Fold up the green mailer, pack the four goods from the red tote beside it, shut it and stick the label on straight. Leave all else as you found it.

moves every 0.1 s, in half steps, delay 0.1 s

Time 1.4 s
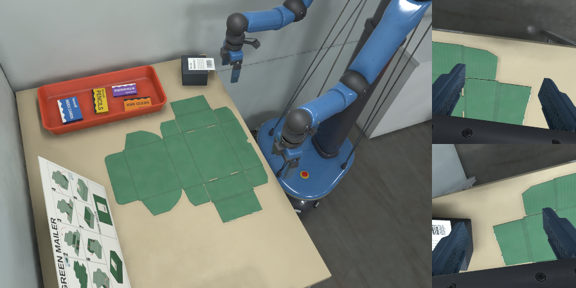C554 R542766534500600500532500405094e603721584 L585772430500600500532500405094e644723484

hold
B501501500
B504503500
B508505500
B513509499
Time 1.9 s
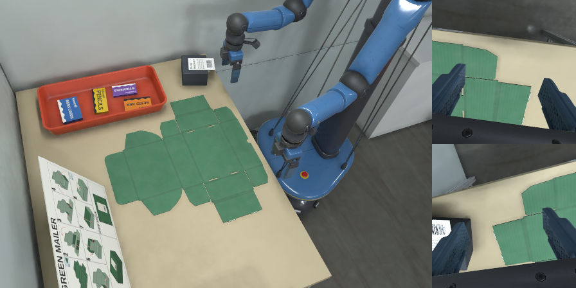C554 R542766534500600500532500405094e603721583 L585772430500600500532500405094e643724483

B517512499
B521515499
B525517499
B528519499
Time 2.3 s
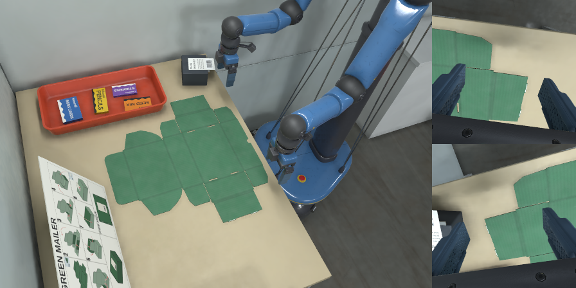C554 R535766526500600500532500405094e596721574 L578772422500600500532500405094e636724473

B531521499
B533523499
B534524499
B534524499
